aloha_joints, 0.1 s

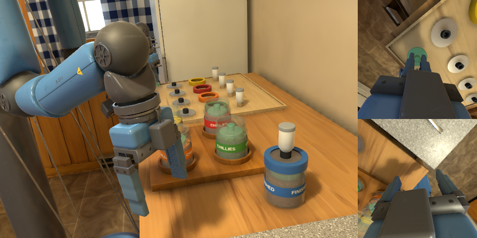R joints 36 -2 116 0 -106 0, 371 -430 125, 11 -8 -99, -60 -80 0, 94. L joints 50 -5 107 0 -93 0, 308 490 55, 9 11 -99, 77 -64 0, 18. Torso joints 829. Base. Camera 416 -826 410, -1 92 -39, 99 -4 -10
[0.879, -0.087, 1.862, 0.002, -1.629, -0.004, 0.19, 0.637, -0.033, 2.028, -0.001, -1.854, 0.005, 1.00, 0.829, 0.000, 0.000, 0.000]

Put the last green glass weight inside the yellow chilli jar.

[0.838, -0.107, 2.006, 0.005, -1.752, -0.023, 0.10, 0.638, -0.033, 2.028, 0.000, -1.853, 0.004, 1.00, 0.829, 0.000, 0.000, 0.000]
